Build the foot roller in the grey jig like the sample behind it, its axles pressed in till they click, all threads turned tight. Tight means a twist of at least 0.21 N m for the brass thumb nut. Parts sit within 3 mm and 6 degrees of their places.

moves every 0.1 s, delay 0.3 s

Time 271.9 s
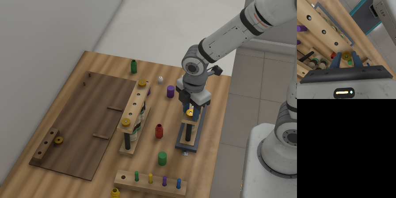C547 R532734452500600500568500426036e592608426

R500500500500443500500
R500500500500443501500
R500500500499443501500
R500499500499444500500
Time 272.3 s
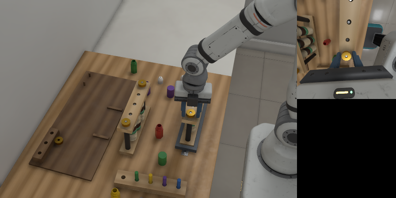C547 R532734452500600500600500500036e591608426

R500500500500443500500
R500500500500443500500
R501500500500443500500
R500499500500443500500
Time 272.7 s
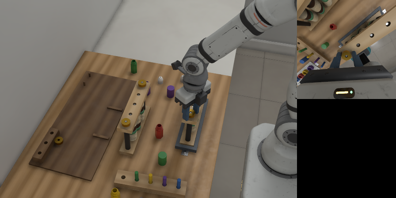C547 R532734452500600500569500573036e591608426

R500500500500443501500
R500500500500443501500
R500500500500443500500
R500499500500443500500
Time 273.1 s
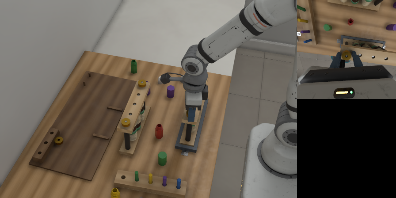C547 R532734452500600500493500600036e591608426

R500500500500443500500
R500500500500443500500
R500500500499443500500
R500500500499443500500
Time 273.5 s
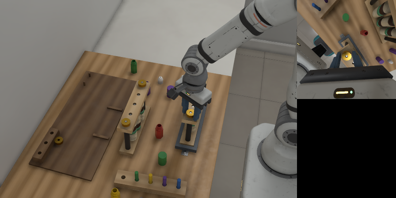C547 R532734452500600500422500563036e591608426

R500500500500443501500
R500500500500443501500
R500499500500447501500
R500499500500466500500
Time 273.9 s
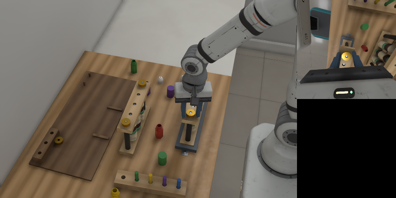C547 R532734452501600500401501486036e591608426

R500500500500487500500
hold
R500500500500500500464
hold
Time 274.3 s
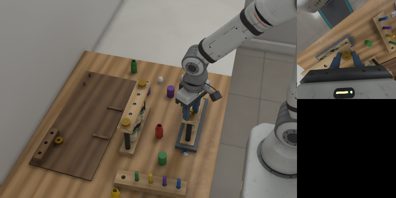C547 R532734452500600500433500425036e592608426

hold
hold
R500500500500504500500
R500500500500523500500
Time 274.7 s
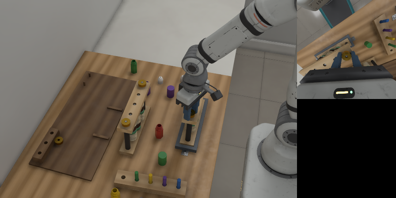C547 R532734452500600500435500424029e591608426

R500500500500544500500
R500500500500555500500
R500500500500557500500
R500500500500557499500
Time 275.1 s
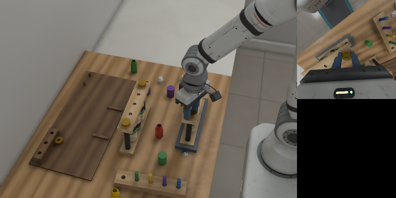C547 R532734452500600500426500433028e591608426

R501500500500557499500
R501500500500557499500
R501500500500557499500
R500500500500557499500
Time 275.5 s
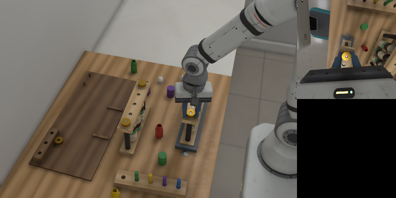C547 R532734452500600500400500507028e591608426

R501499500500557499500
R501499500500557499500
R501499500500557499500
R500499500500557500500
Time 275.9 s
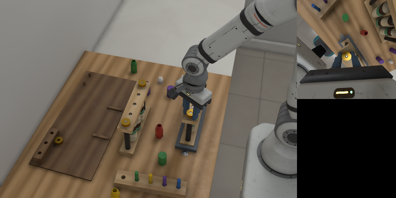C547 R532734452500600500437500578028e592608426

R500499500500557500500
R500499500500557500500
R500499500500557499500
R500499500500557499500
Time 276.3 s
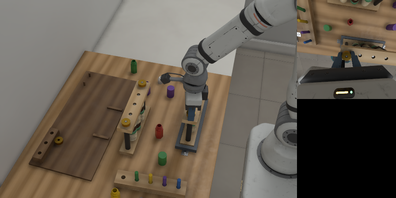C547 R532734452500600500514500599028e592608426

R500499500500557500500
R500499500500557500500
R500499500500557499500
R500499500500557499500
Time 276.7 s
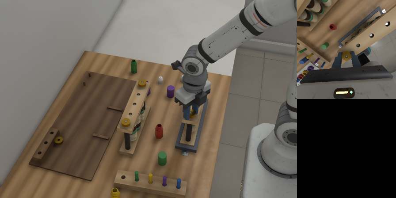C547 R532734452500600500582500557028e591608426

R500499499500557499500
R501499499500557500500
R500499499500557499500
R500499500500557499500
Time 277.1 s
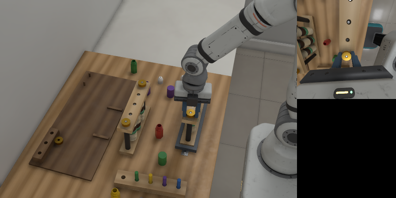C547 R532734452500600500598500479028e591608426

R500499500500557499500
R500499500500557500500
R500499500500554500500
R500499500500535500500
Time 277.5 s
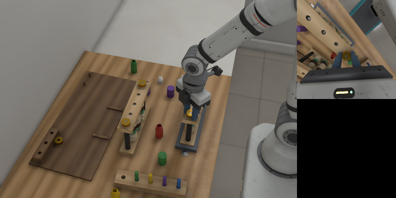C547 R532734452500600500551500414028e591608426

hold
hold
hold
R500499500500500500510
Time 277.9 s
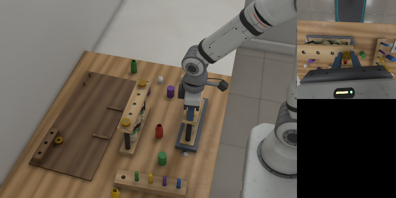C547 R532734452500600500483500401028e591608426

R500499500500500500508
hold
hold
R501500500499488500500
R501500500499466500500
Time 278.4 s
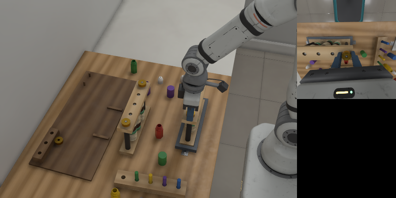C547 R532734452500600500481500402035e591608426

R500500500500450500500
R500500500500444500500
R500500500500443500500
R500499500500443500500
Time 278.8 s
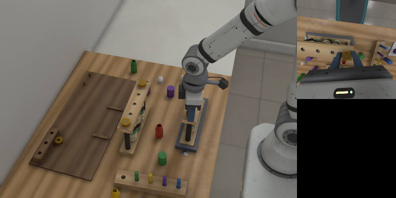C547 R532734452500600500503500400036e592608426

R500499500500443501500
R500500500499443501500
R500500500500443500500
R500500500500443500500
